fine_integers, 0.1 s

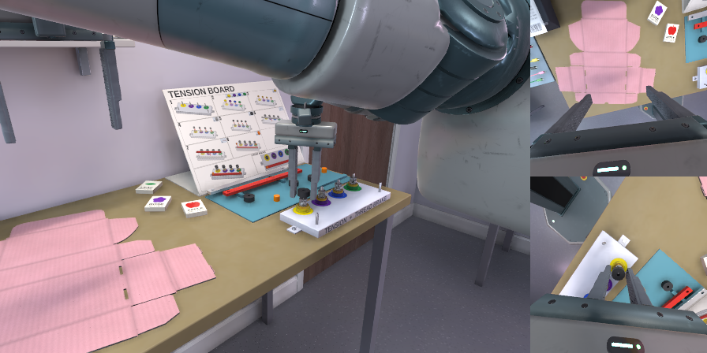R 435 23 62, 0 0 -100, 81 58 0, 36. L 471 473 271, 0 0 -100, 0 -100 0, 128. Base. Camera -106 539 380, 75 -56 -35, -60 -80 0
43518,2302,6188,-14378,-27922,47,3625,47083,47331,27117,31400,5,-18,12800,0,0,0

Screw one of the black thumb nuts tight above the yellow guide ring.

43557,2203,6206,-5586,-30906,68,3625,47084,47344,27065,31408,6,-10,12800,-3,4,2
